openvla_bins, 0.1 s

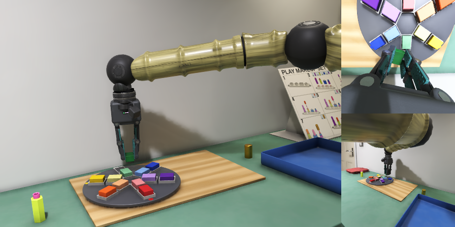R -120 108 952, 5 98 20, -98 9 -16, 23. Camera 371, -5 -98 -20

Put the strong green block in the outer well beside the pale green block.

122 129 129 127 114 125 31
